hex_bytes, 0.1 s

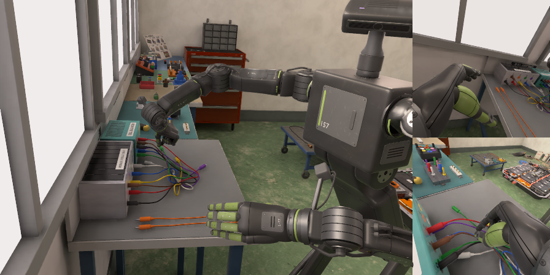R -148 515 1237, -30 89 34, 74 -1 68, 0, tips 15 40 124, 17 53 125, 6 44 72, -9 41 64, -21 39 58. L 90 411 621, -34 53 77, 94 23 26, 96, tips 15 12 123, 21 -106 124, 4 -106 125, -13 -107 122, -28 -104 102. Base. Camera 602, 2 36 93, 100 -6 0

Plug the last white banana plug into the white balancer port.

7BE7707F18537FF758F468008008008008008008008008007FF7FF80C800800800800800800800800800000800800800800800800800800800800800800800800800800800800
